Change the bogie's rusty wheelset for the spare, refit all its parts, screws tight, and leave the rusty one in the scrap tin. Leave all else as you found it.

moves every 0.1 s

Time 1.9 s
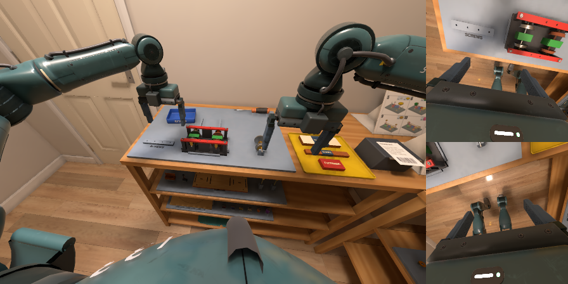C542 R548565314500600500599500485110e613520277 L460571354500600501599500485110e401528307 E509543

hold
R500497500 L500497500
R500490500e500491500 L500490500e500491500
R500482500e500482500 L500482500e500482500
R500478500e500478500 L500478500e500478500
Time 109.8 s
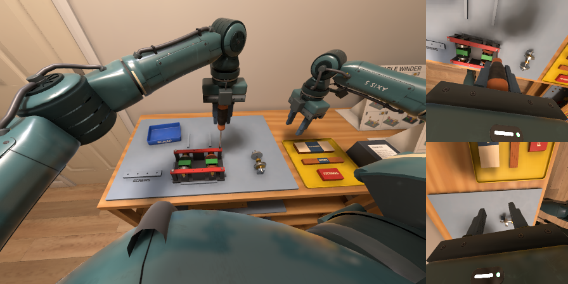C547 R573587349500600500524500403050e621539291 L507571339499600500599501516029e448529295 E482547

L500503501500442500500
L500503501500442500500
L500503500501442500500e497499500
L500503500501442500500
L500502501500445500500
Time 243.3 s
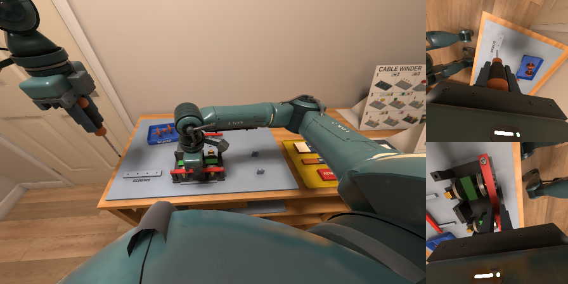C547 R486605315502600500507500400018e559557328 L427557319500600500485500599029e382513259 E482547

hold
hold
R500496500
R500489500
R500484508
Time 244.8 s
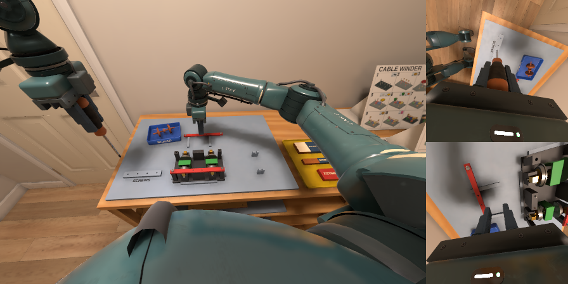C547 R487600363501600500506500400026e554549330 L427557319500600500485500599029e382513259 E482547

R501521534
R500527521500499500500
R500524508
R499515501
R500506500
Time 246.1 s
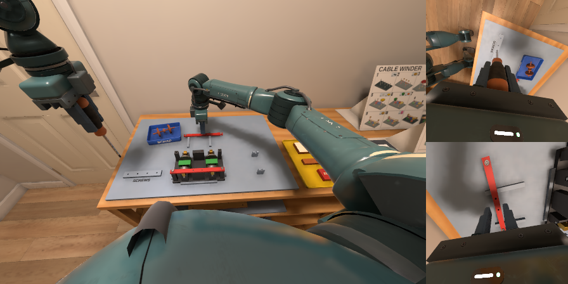C547 R487612373500600500507500400026e548553329 L427557319500600500485500599029e382513259 E482547

R500516499
R499514499500500501474
R499509500
hold
hold
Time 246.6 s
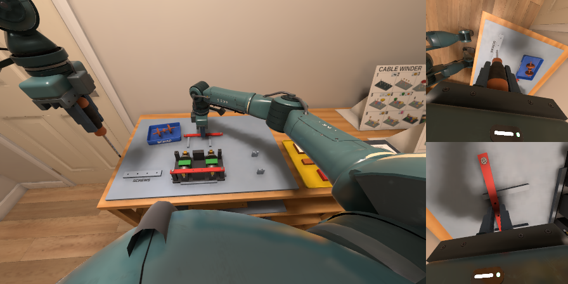C547 R487618373500600500507500400013e548556329 L427557319500600500485500599029e382513259 E482547

hold
hold
R500492500
R500481500
R500466500
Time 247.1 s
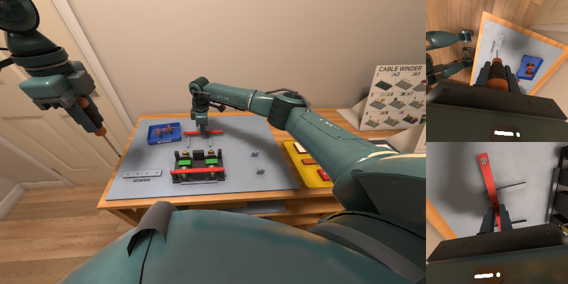C547 R487613372500600500507500400013e548554329 L427557319500600500485500599029e382513259 E482547

R500457497
R499464480
R497479462
R496492452
R496498448500501499500
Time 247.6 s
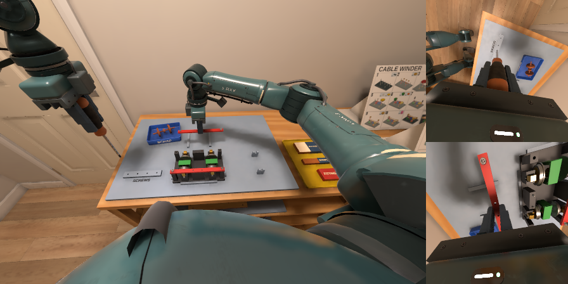C547 R486599356500600500507501400013e556549330 L427557319500600500485500599029e382513259 E482547

R496501447
R496502451
R497507465
R498510481
R499508493
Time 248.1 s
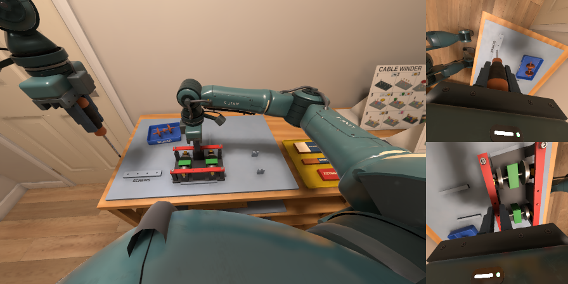C547 R485602337500600500506500400013e559552329 L427557319500600500485500599029e382513259 E482547

hold
hold
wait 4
R500501500
R500503500
R500504500500499499500
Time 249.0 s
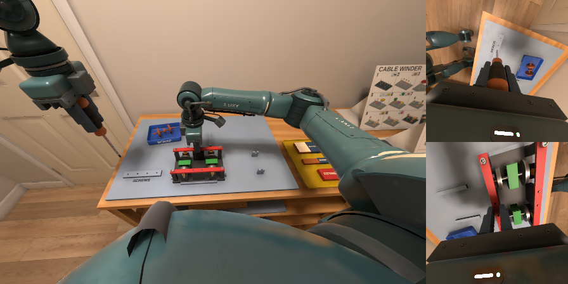C547 R485603337500600500507500400013e559553329 L427557319500600500485500599029e382513259 E482547

R500504500
R500504500500500500500
R500504500
R500504500
R500504500
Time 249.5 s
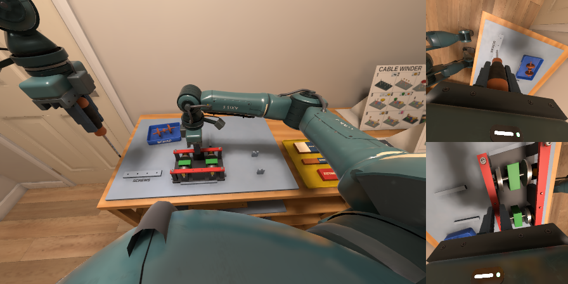C547 R485605337501600500507500400013e559554329 L427557319500600500485500599029e382513259 E482547

R500503500
R500503500
hold
hold
R500500500500500500500
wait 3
R500500500500500500510
hold
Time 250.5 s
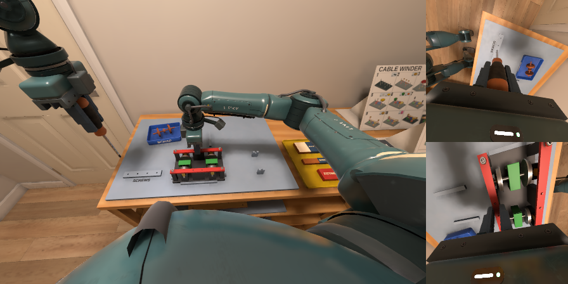C547 R485605337500600500507500400014e559554329 L427557319500600500485500599029e382513259 E482547

hold
hold
R500498500
R500492500
R506485501
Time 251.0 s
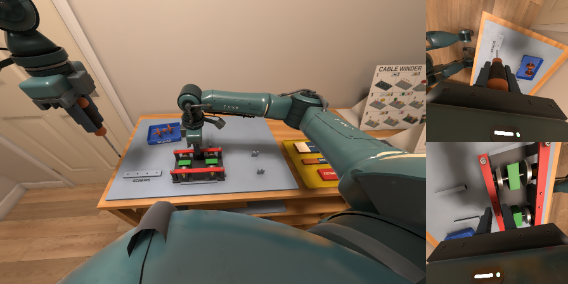C547 R485604337500600500507500400023e559553329 L427557319500600500485500599029e382513259 E482547

R519481503500499499500
R533482505500498500500 L503500500
R544487506500497500500 L511502499500502500500
R550492506500497500500 L522504497500504500500
R551494507500497500500 L535507496500505500500
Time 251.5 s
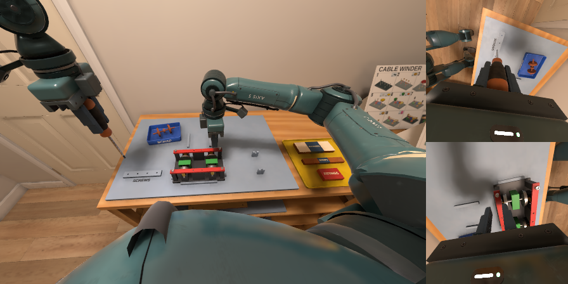C547 R503596340500600501511500401023e577549326 L432558318500600500488500599029e384513261 E482547

R550494507499497500500 L546509495500507500500
R551494507499498500500 L551511495500508500500
R551494507500498500500 L551511495500508500500e525496524
R551494507500497500500 L551511495500508500500e527496524
R550494507500497499500 L544510495500507500500e525499521
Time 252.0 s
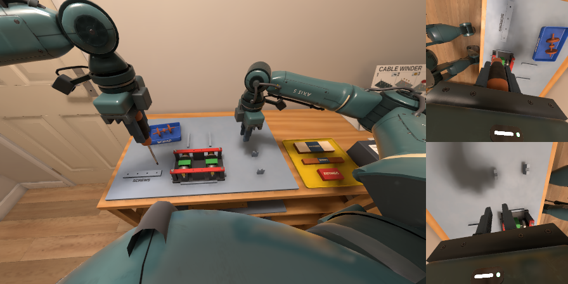C547 R531593344500600500516500401023e600546314 L459564316500600500502500600029e396512273 E482547

R550494507500497499500 L528511497500505499500e516503514
R550494507499497500500 L513510499e508503507
R551494507499497500500 L504506499
R550494507500497500500
R548494506
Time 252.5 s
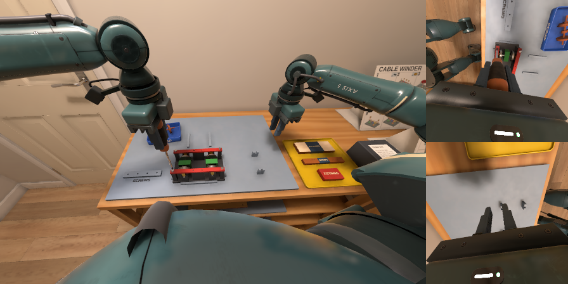C547 R559590348500600500522500402023e615541299 L467568315500600500506500600029e401513277 E482547

R542495506500498500500
R531496504
R518498502500499499500
R507499501
hold
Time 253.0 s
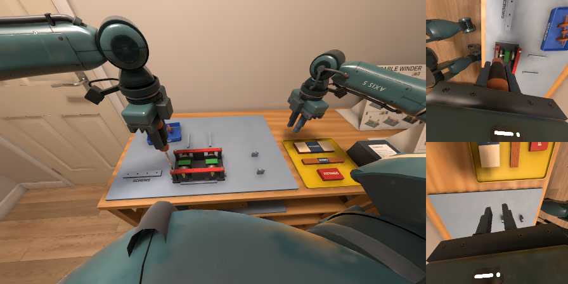C547 R573588350500600500524500403023e620540292 L467568315500600500506500600029e401513277 E482547

hold
R500500500 L499501501
L498504501
L499507501
L500507500
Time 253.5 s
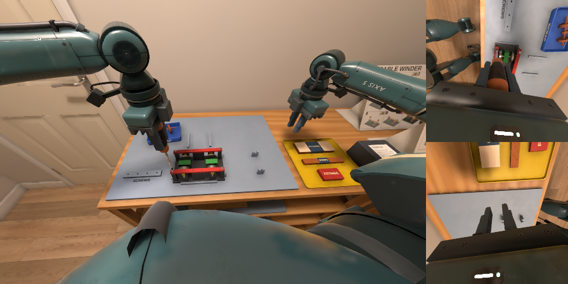C547 R573588350500600500524500403023e620540292 L466570315500600500506500600029e400514278 E482547

L500505500
hold
hold
hold
L500502500500524500500
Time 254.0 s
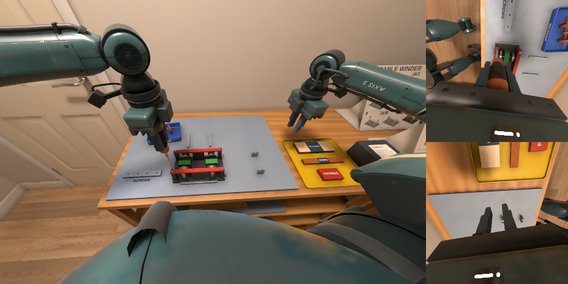C547 R573588350500600500524500403023e620540292 L466571315500600500511500599029e400514278 E482547

L500502500500548500500
L500502500500556500500
L500502500500557500500e499508502
L500502500500558499500
L500502500500558499500
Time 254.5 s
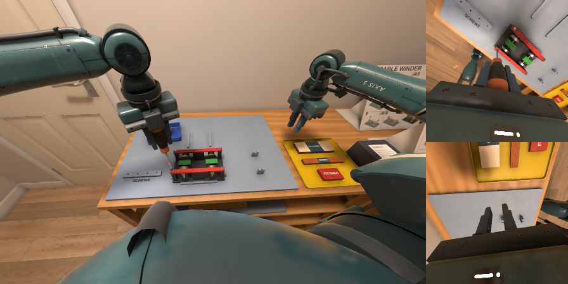C547 R573588350500600500524500403023e620540292 L466571315500600500592500540029e400519279 E482547

L500502500500558499500e498508501
L500502500500558500500
L500502500500557500500
L500502500500557499500
L499502500500558499500e499508501
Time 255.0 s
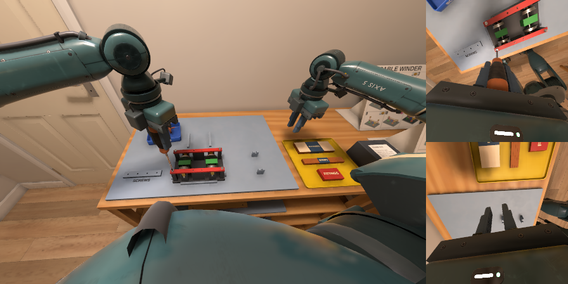C547 R573588350500600500524500403023e620540292 L466571315500600500579500439029e400524280 E482547

L500502500500558500500
L500502500500557500500
L500502500500557500500e500506501
L499502500500558500500
L499502500499558500500
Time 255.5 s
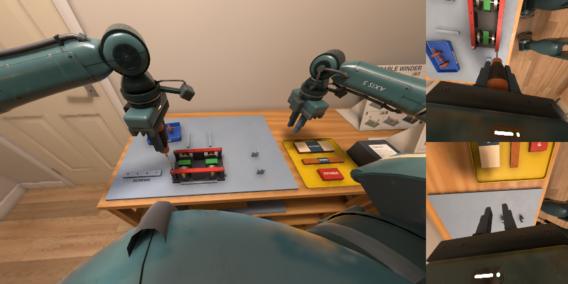C547 R573588350500600500524500403023e620540292 L466571315500600500483500401029e400527281 E482547

L499502500499557500500e500506501
L499502500500557500500
L500502500500558500500
L500502500500558500500e501503501
L500502500500558500500
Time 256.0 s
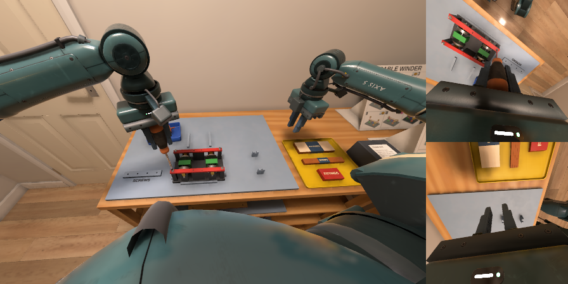C547 R573588350500600500524500403023e620540292 L466571315500600500405500467029e400529281 E482547

L499502500500557500500
L499502501500557500500
L500501501500554500500e501503501
L500498500500534501500
L500494500500508501500e499487498
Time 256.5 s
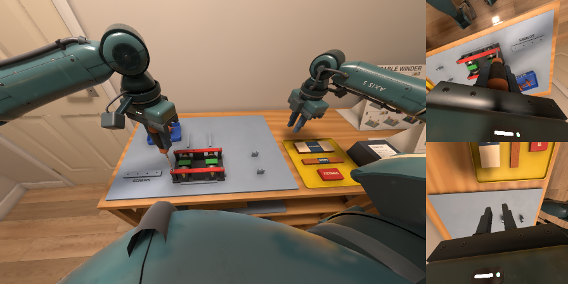C547 R573588350500600500524500403023e620540292 L466570315500600500412500547029e400531282 E482547

L499494500500478501500e499482497
L500497500500455500500e499486497
L500499500500446500500
L500500500500444500500
L500500499500443500500e499493498
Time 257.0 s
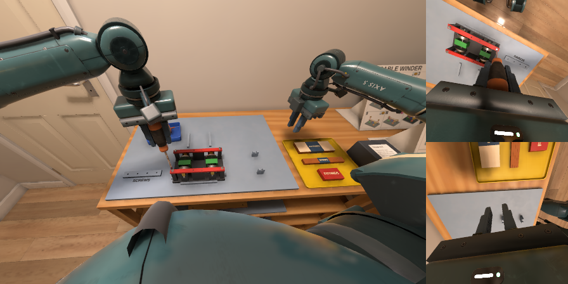C547 R573588350500600500524500403023e620540292 L466569315500600500407500463029e400525280 E482547

L500500499500443501500
L500500500500444501500
L500500500500444500500e500492498
L500500500500443500500
L500499500500443500500
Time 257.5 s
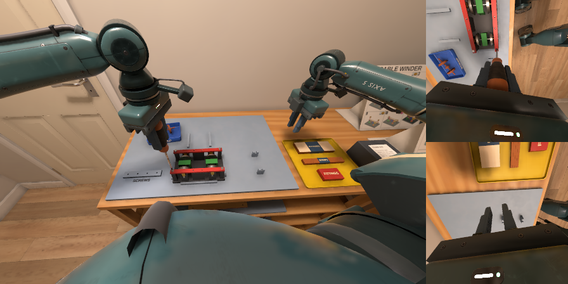C547 R573588350500600500524500403023e620540292 L466569315500600500488500401029e400521280 E482547

L500500500500443501500e501491498
L500500500500443501500
L501499500500444500500
L501500500500444500500e500490497
L500500500500443500500e500493498
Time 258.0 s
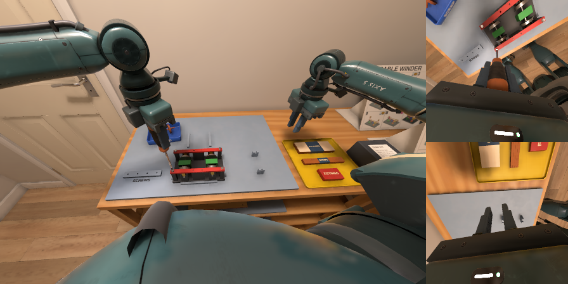C547 R573588350500600500524500403023e620540292 L466569315500600500581500441029e400516278 E482547

L500500499500443500500
L500500500500443500500
L500499501500443501500
L500499500500444501500e502489497
L501500500500444500500
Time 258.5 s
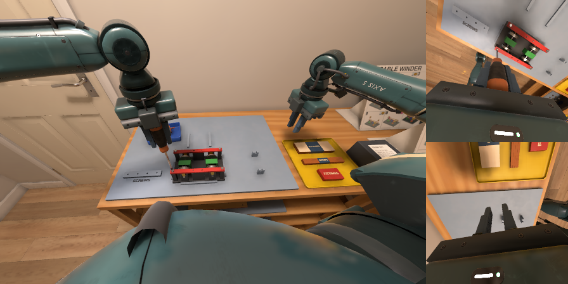C547 R573588350500600500524500403023e620540292 L466569315500600500590500543029e401513277 E482547

L501500500501443500500
L500501500500447500500e504488497
L500503500500467500500
L500506500
L500505500
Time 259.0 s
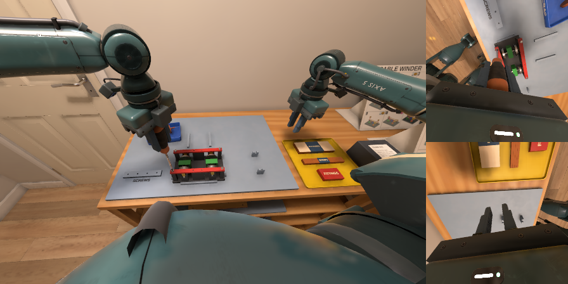C547 R573588350500600500524500403023e620540292 L466571315500600500549500587029e402509276 E482547

L500502500500500500500
hold
hold
L500502500500524499500
L500502500500548499500
L500502500500556499500
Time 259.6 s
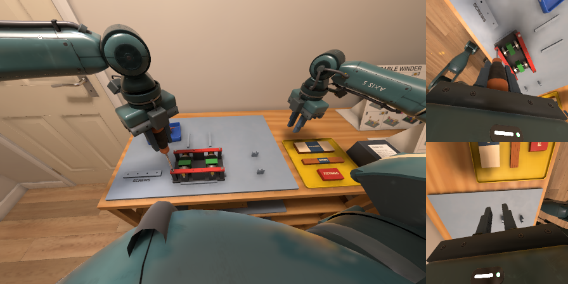C547 R573588350500600500524500403023e620540292 L466571315500600500575500566029e401511277 E482547

L500502500500557500500e498510503
L500502500500558500500
L500502500500558499500
L499502501499557499500e498510502
L500502500499557499500
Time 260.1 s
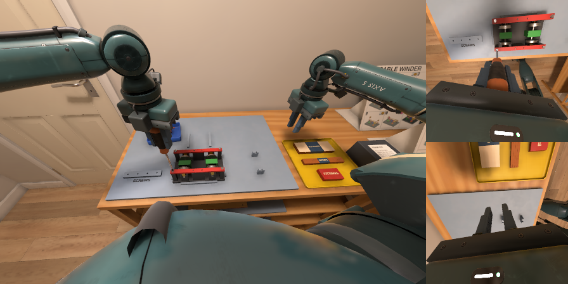C547 R573588350500600500524500403023e620540292 L466571315500600500594500467029e400517278 E482547

L500502500500558500500
L500502500500558500500e499509502
L499502500500558499500
L499502500500557499500
L500502500499557500500e500508502
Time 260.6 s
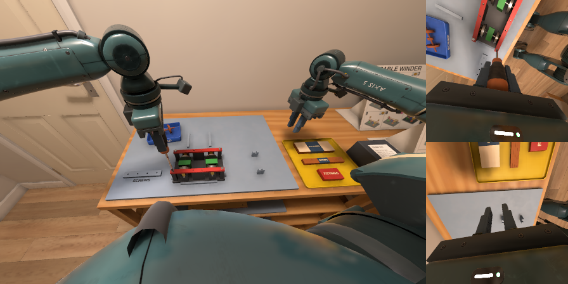C547 R573588350500600500524500403023e620540292 L466571315500600500516500401029e399522280 E482547

L500502500499558500500
L499502500500558500500
L499502500500557500500e499507501
L499502501499557500500
L499503501499558500500
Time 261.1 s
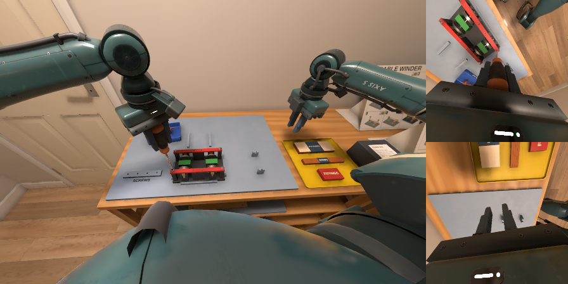C547 R573588350500600500524500403023e620540292 L466571315500600500422500438029e400525281 E482547

L499503500500558500500e500506501
L499503500500558500500
L499503500500557500500
L499502501500553500500
L500498500500534500500
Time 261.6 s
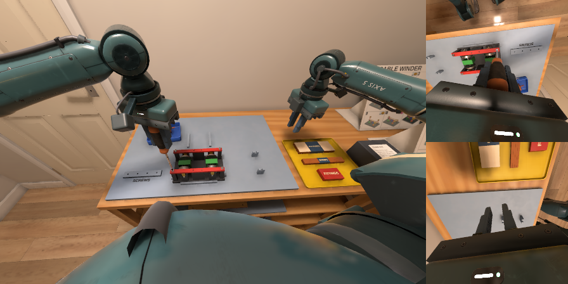C547 R573588350500600500524500403023e620540292 L466571315501600500407500537029e400529281 E482547

L500495500500509500500
L499495500500479501500e500492499
L499497500500455501500e501490499
L500499500500446500500
L500500500500444500500
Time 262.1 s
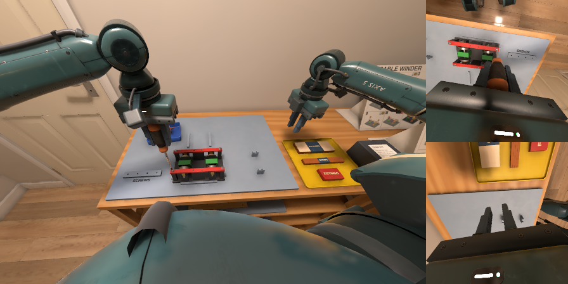C547 R573588350500600500524500403023e620540292 L466569315500600500400500493029e400526281 E482547

L500500500500443500500e501492499
L500500500500443501500
L500500500500444500500
L500500500500444500500e500492498
L500499499500443501500
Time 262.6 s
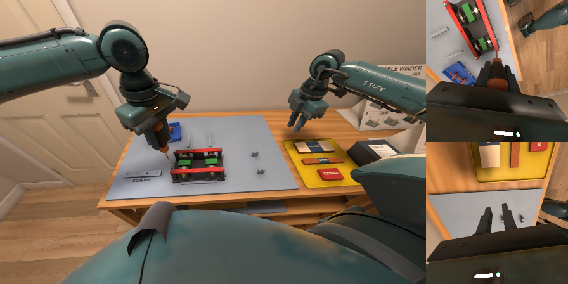C547 R573588350500600500524500403023e620540292 L466570315500600500458500409029e400522280 E482547

L500499499500443501500
L500500500500443500500e499491497
L500500500500443500500
L501500500500443500500
L501500500500444500500
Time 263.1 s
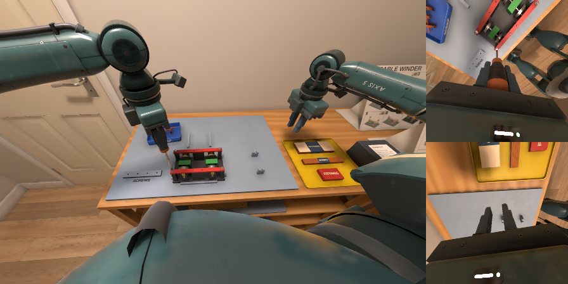C547 R573588350500600500524500403023e620540292 L466570315500600500561500420029e400518279 E482547

L500500500500444500500e501489497
L500500500500443501500
L500500500500443501500
L500500500500444500500e502489497
L500499500500443500500
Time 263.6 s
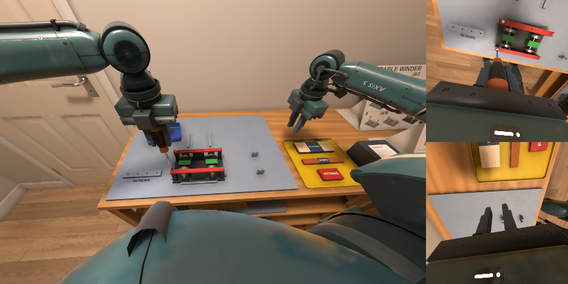C547 R573588350500600500524500403023e620540292 L466570315500600499599500514029e401513277 E482547

L500499500500443500500
L501500500501443500500
L500501500500448501500e503488496
L500503500500467500500
L500506500
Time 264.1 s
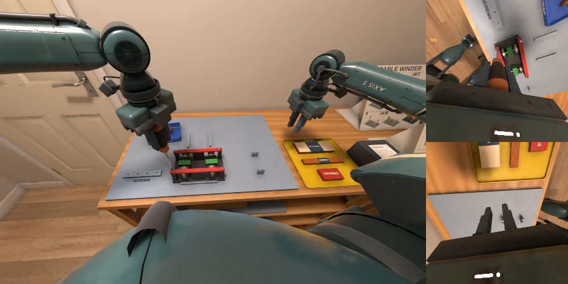C547 R573588350500600500524500403023e620540292 L466570315500600500548500588029e402507276 E482547

L500505500
L500502500500500500500
hold
hold
L500502500500524500500
L500503500500548500500
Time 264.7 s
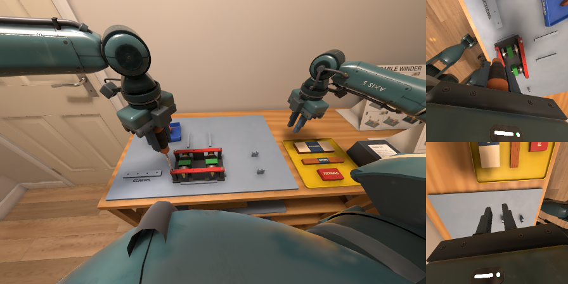C547 R573588350500600500524500403023e620540292 L466571315500600500558500581029e402508276 E482547

L500503500500557500500e497511503
L500503500500558499500
L500503500500558499500
L500503500499558499500e498511503
L500503500499558500500
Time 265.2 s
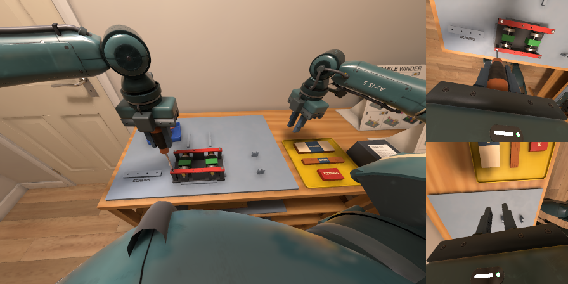C547 R573588350500600500524500403023e620540292 L466571315500600500599500489029e400514278 E482547

L500503500500558500500
L500503500500558499500
L499503500499558499500e498510502
L500503500499557499500
L500503500500557500500
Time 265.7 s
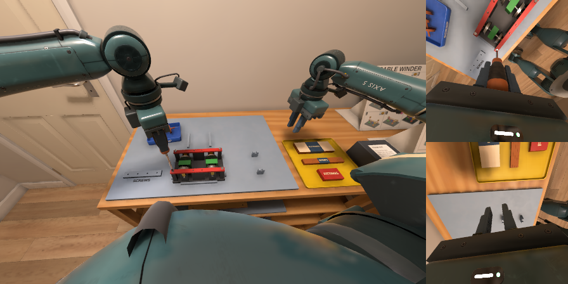C547 R573588350500600500524500403023e620540292 L466571315500600500538500408029e400519279 E482547

L500503500500558500500e500508502
L499503500499558499500
L499503500499558499500
L499503500500558500500e499508501
L500503500500558500500
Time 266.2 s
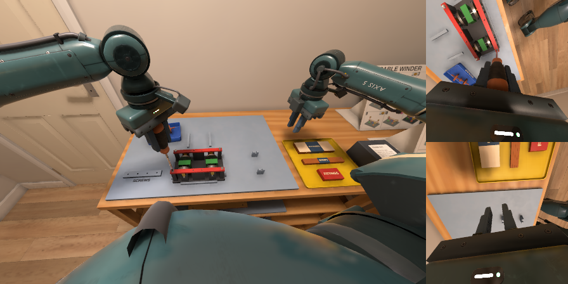C547 R573588350500600500524500403023e620540292 L466571315500600500437500422029e399523280 E482547

L500503500499558500500
L499503501499558500500e499507501
L499503500500558500500
L499503500500557500500
L500502500500553500500
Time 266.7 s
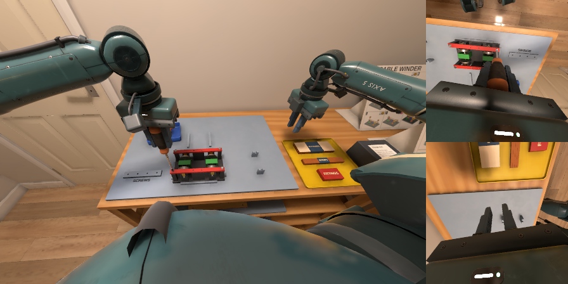C547 R573588350500600500524500403023e620540292 L466571315500600501402500518029e399527281 E482547

L500499501499534500500e501501501
L499495500500510500500
L499495500500479500500
L500498500500455501500
L500500500500446501500e501492499
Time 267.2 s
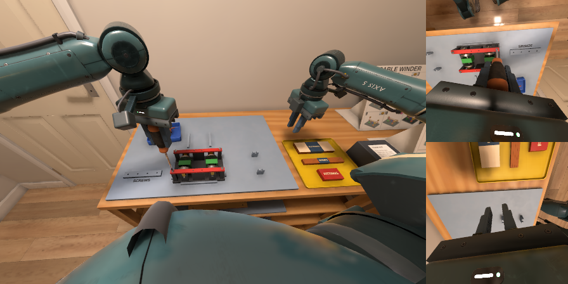C547 R573588350500600500524500403023e620540292 L466570315500600500401500513029e400527281 E482547

L500500500500444500500
L500499499500443500500
L500499499500443500500e500492498
L500500500500444501500
L500500500500444501500
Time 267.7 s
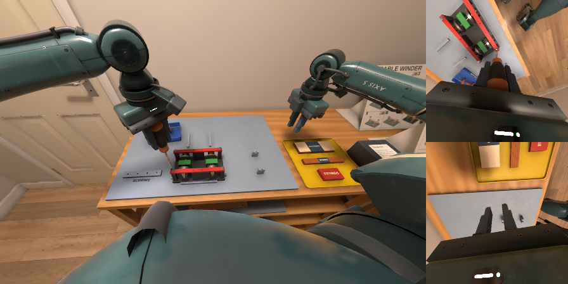C547 R573587350500600500524500403023e620540292 L466569315500600500441500420029e400522280 E482547

L500500500500443500500e500491498
L500500500500443500500
L500500500500443500500
L500500500500443501500e501491498
L500499500500443501500
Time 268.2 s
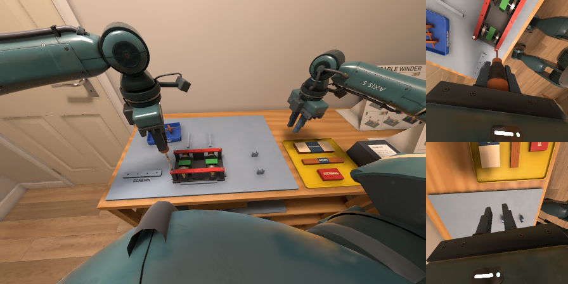C547 R573588350500600500524500403023e620540292 L466570315500600500543500410029e400518279 E482547

L501499500500444500500
L501500500500444500500e501490497
L500500500500443500500
L500500500500443500500
L500500500500443500500e502488496
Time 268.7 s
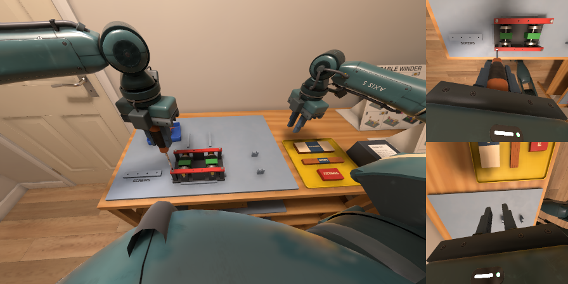C547 R573588350500600500524500403023e620540292 L466570315501600500600499494029e400513278 E482547

L500500500500443501500
L501499500500444501500
L501500500500444500500e504488497
L500500500500447500500
L500503500500467500500
